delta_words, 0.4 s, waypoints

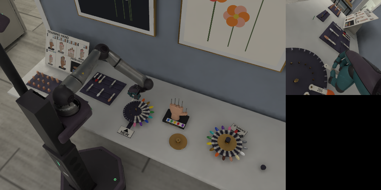R -120 1431 1138, 2 100 4, -84 0 54, 1, tips 18 35 106, 19 57 108, 6 45 63, -10 42 56, -22 41 51. Base. Camera 1501, -3 78 63, 100 4 0

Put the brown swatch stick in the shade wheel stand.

R right 18 down 18 near 24 ccw 28 close 1t501504498i501496498m500500500r500499501l501499501
